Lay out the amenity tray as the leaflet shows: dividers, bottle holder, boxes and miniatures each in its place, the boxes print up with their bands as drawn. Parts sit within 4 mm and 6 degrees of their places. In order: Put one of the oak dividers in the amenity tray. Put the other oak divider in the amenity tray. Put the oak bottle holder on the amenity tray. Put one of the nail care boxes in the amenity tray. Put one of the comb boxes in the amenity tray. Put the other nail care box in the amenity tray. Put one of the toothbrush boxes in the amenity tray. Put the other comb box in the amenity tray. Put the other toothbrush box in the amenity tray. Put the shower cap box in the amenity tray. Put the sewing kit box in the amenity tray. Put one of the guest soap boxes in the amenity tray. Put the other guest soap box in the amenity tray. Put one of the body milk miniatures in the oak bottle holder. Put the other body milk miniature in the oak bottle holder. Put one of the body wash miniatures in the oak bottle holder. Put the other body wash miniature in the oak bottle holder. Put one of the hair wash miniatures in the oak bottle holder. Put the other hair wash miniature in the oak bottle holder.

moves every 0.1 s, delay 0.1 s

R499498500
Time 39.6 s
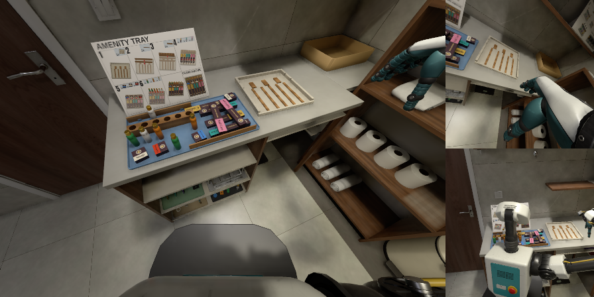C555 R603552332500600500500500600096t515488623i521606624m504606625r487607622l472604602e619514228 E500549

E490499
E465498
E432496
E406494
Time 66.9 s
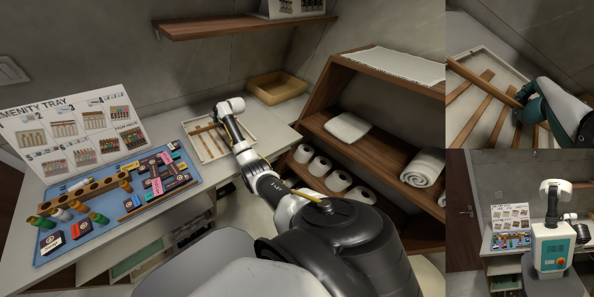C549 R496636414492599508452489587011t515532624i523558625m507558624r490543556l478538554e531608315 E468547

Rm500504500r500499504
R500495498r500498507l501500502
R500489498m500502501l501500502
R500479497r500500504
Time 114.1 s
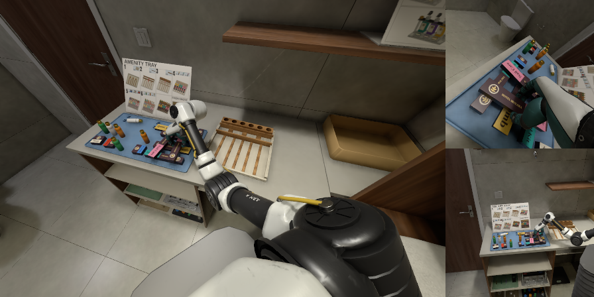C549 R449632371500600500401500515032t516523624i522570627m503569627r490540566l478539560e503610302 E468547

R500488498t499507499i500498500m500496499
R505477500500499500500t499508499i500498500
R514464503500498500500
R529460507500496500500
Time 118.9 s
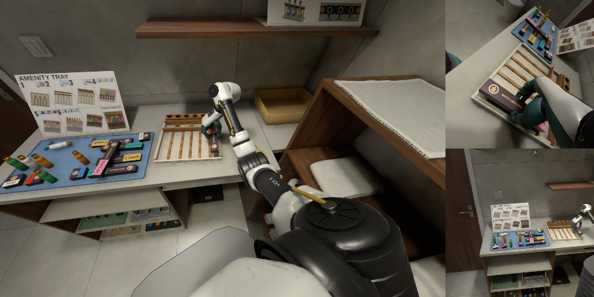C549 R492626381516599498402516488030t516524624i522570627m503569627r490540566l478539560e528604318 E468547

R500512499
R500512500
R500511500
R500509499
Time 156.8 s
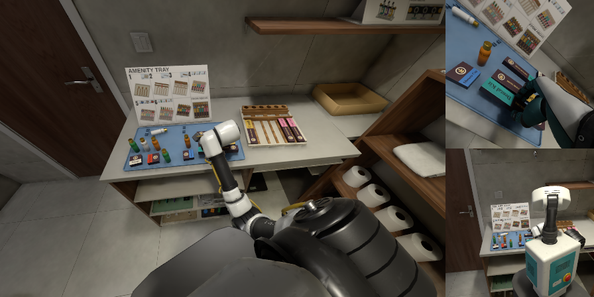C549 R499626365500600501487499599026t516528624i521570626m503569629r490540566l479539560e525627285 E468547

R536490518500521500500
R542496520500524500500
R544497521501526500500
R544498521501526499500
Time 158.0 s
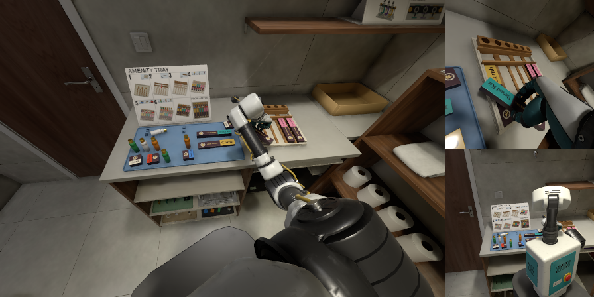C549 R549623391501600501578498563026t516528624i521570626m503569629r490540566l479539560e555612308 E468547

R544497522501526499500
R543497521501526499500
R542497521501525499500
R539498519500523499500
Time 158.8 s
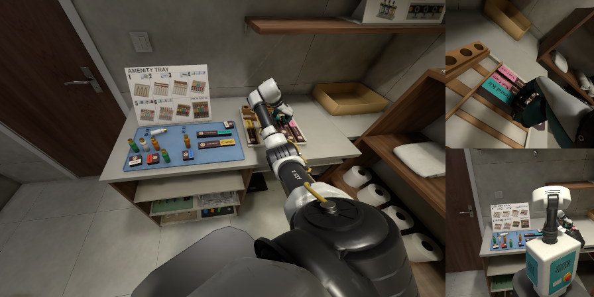C549 R578623406503600501600497510026t516528624i521570626m503569629r490540566l479539560e551594324 E468547

hold
R500498499500501500500
hold
hold
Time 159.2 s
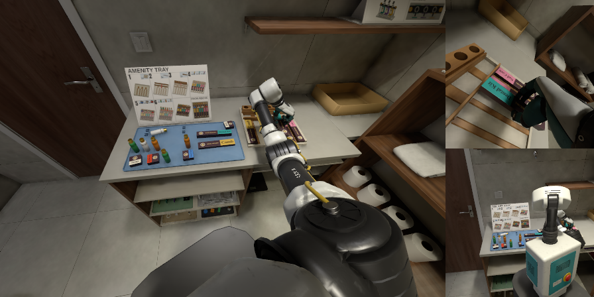C549 R579623406503600501600497507026t516528624i521570626m503569629r490540566l479539560e550594325 E468547

hold
R499503498499497500500
R498508498498496500500
R499511498498496500500
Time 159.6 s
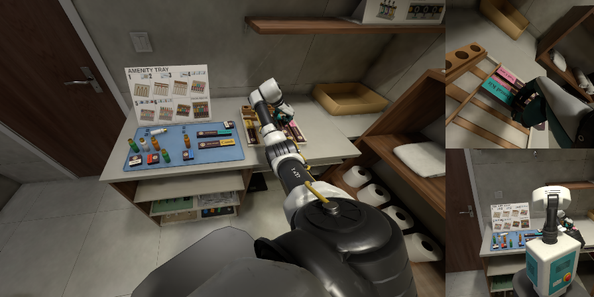C549 R579625406503600499599497510026t516528624i521570626m503569629r490540566l479539560e550594324 E468547

R499510499
R500511499
R499511500
R500510499
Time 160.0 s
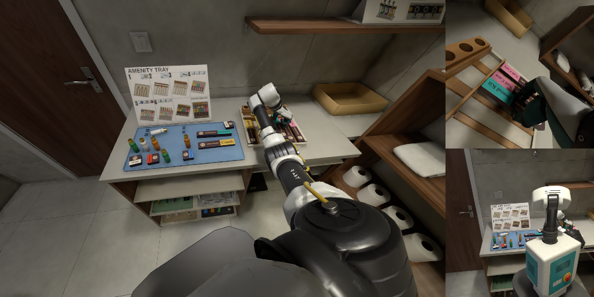C549 R579630407503600498599497512026t516528624i521570626m503569629r490540566l479539560e550595324 E468547

R500508499
R500507498
R499505498
R499502498
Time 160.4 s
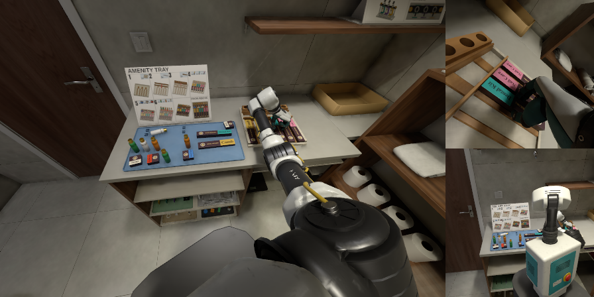C549 R579634407503600498599497512026t516528624i521570626m503569629r490540566l479539560e549596323 E468547

R499500498
hold
hold
R499499499
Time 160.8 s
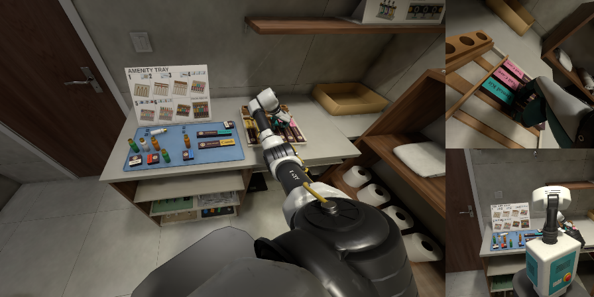C549 R579634407503600499599497512026t516529624i521570627m503569629r490540566l479539560e549596323 E468547

hold
hold
Rt499500500i500499500m500498500
Rt500501500i500499500m500499500
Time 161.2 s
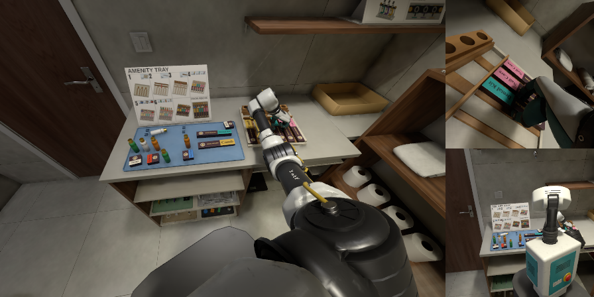C549 R579634407503600498599497512027t516528624i521570627m503569629r490540566l479539560e549596323 E468547

Rt500498500i500502500m500502500
Rt500496500i500504500m500504500
R500498498t500494500i500505499m500507498
Rt500496500i501501499m502504497
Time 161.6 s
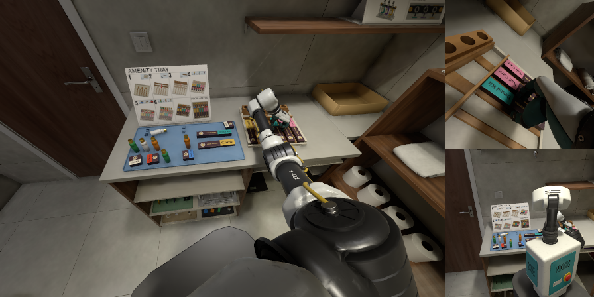C549 R579634407503600498599497512034t516525625i522574627m503573629r490540566l479539560e549596323 E468547

Ri502498499m503500497
Rm502498498
R500491498t499500500i501498500m502497499
R499480498m501498500
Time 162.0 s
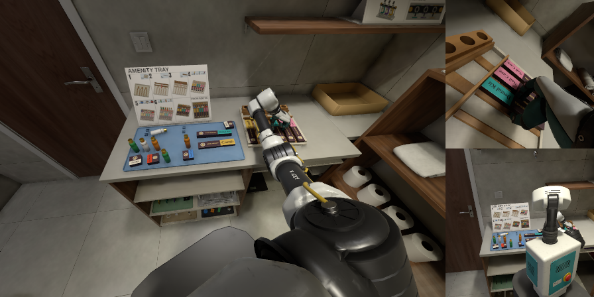C549 R579634407503600498599497512035t516523625i523572626m506573625r490540566l479539560e549596323 E468547

R495473497500498500500i500499500
R489477495500494501500
R479485491500488501500
R468492488500482500500
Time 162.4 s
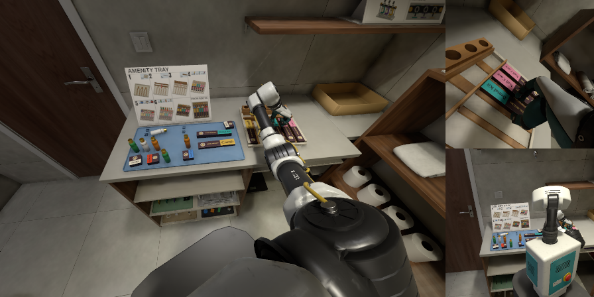C549 R575626405503600499598498520034t515523625i523571626m506572626r490540566l479539560e551598322 E468547

R458497485500477500500
R453499484500475501500
R452498484500474501500
R452498484500474501500
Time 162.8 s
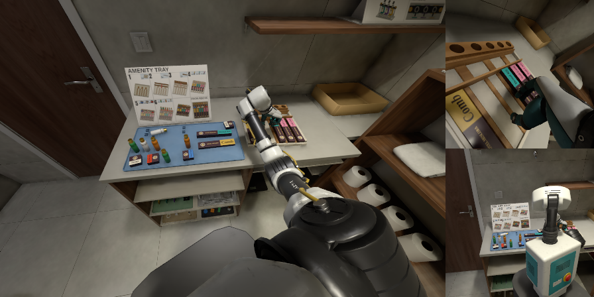C549 R557625400503600500586498551034t515523625i523571626m506572626r490540566l479539560e551608314 E468547

R452499484500473501500
R452499484500473501500
R453498483500474501500
R452498484500474501500
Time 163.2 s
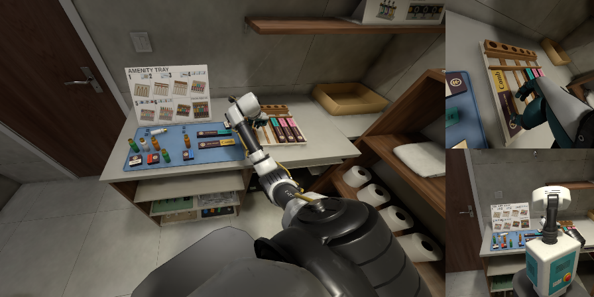C549 R538625394502600501562498579034t515523625i523571626m506572626r490540566l479539560e546615307 E468547

R452498484500473501500
R452499484500473500500
R453499484499474500500
R452498484499474501500
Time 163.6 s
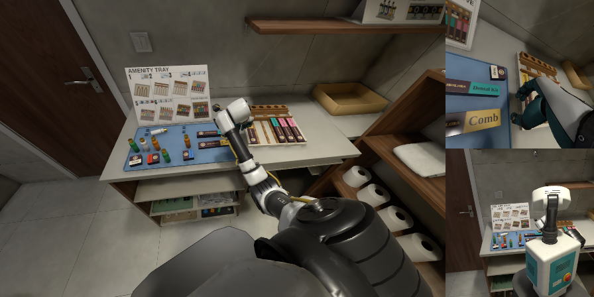C549 R519626388502600501529499596034t515523625i523571626m506572626r490540566l479539560e537620301 E468547

R452498484499474501500
R453498484500474501500
R459500486500477501500
R467503489500482501500
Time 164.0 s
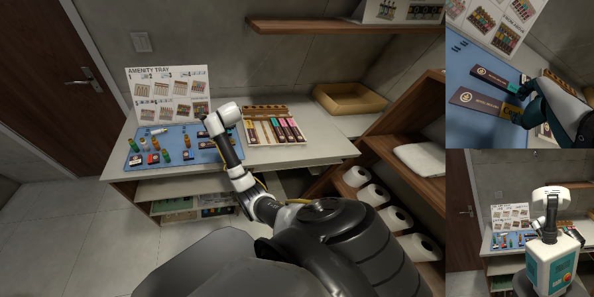C549 R501626382500600500494500600034t515523625i523571626m506572626r490540566l479539560e527622297 E468547

R479510492500488500500
R490518495500494500500
R496520497
R499513499
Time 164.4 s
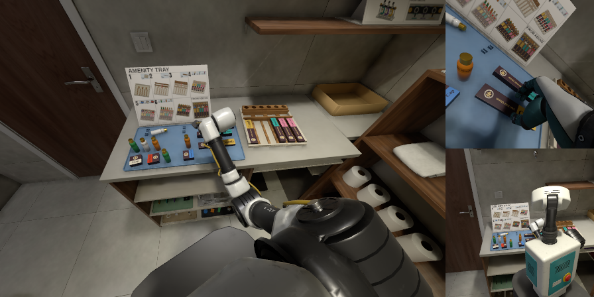C549 R495632381500600500483500599034t515523625i523571626m506572626r490540566l479539560e525624293 E468547

hold
hold
hold
Rt500491500i500508500m500508500
R500499499
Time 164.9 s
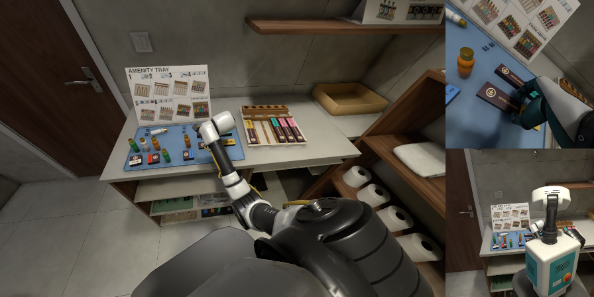C549 R495634381500600500484500599037t515521625i523573626m507573626r490540566l479539560e525624292 E468547

hold
hold
R500498499
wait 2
R500498499
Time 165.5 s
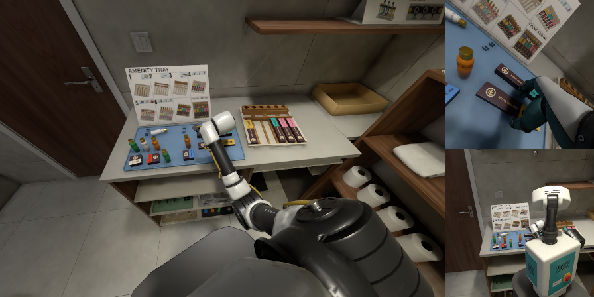C549 R495634381500600500484500599051t515514625i523579626m507580626r490540566l479539560e525624292 E468547

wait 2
R500503499
R500510499
R500513499
R500510499
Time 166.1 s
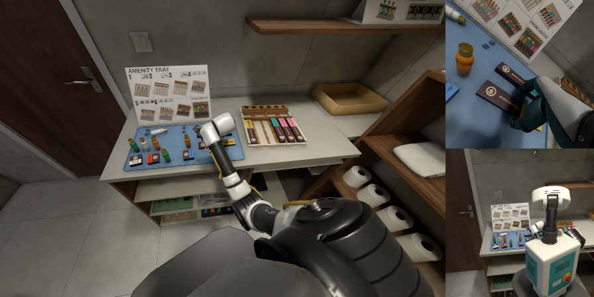C549 R496637381500600500484500599051t515514625i523579626m507580626r490540566l479539560e526625291 E468547

R500504498
hold
hold
hold
Rt501508500i498498501m498498501
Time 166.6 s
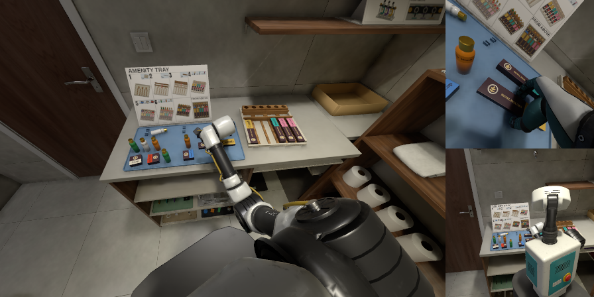C549 R496639381500600500484500599051t515514625i523579626m507580626r490540566l479539560e526625290 E468547

Ri499498501
Rm498498501
R500499499t501503500i500498501m498497501
Ri500498501
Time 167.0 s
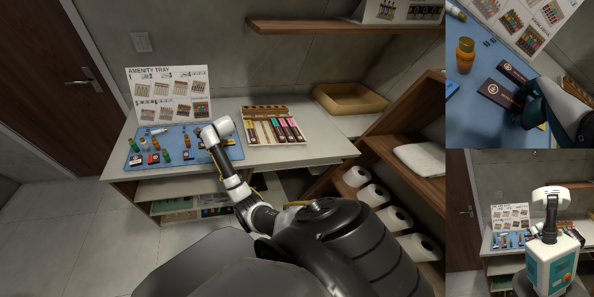C549 R496639381500600500484500599042t516521625i522577627m504578627r490540566l479539560e526625290 E468547

Ri500497500
Ri500495500m498497501
Ri500495500
hold
Rt500502499i499494499
